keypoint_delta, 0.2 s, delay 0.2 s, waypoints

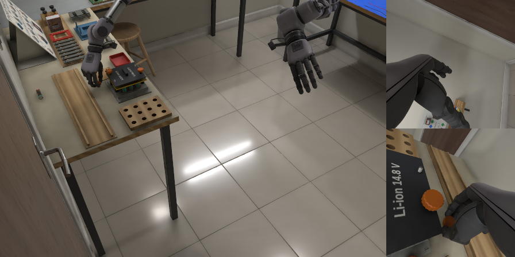R -453 941 1310, 0 100 0, -26 0 -97, 19, tips 15 28 124, 22 61 125, 5 62 125, -11 40 61, -27 38 56. L 333 659 887, 39 78 -49, 32 39 87, 96, tips 15 12 123, 26 -105 124, 5 -106 125, -16 -106 122, -40 -102 103. Base. Camera 1778, -1 69 73, 100 2 0

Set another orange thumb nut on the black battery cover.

R500448500492500486509500514t501513497i499493498m500493498r500501496l500501497 L500500499500500502500501502 B500500500
